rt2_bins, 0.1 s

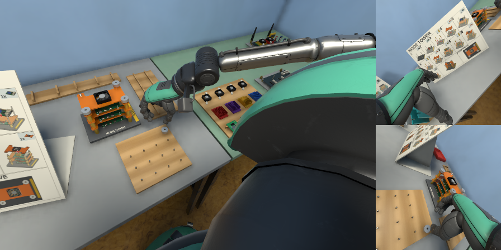R 387 -268 79, 2 0 -100, 86 51 2, 31, tips 15 24 124, 23 70 125, 6 70 125, -10 40 66, -22 39 60. L 383 372 213, 0 0 -100, -88 48 0, 96, tips 15 12 123, 21 -106 124, 4 -106 125, -13 -107 122, -28 -104 102. Base. Head -46 46. Camera 112 -58 483, 38 -50 -78, -71 -70 9

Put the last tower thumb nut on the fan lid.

0 126 125 122 128 128 133 173 128 128 128 128 128 128 128 128 128 128 128 128 128 128 128 128 128 128 128 128 128 0 128 128 128 128 128 128 128 128 128 128 128 128 128 128 128 128 128 128 128 128
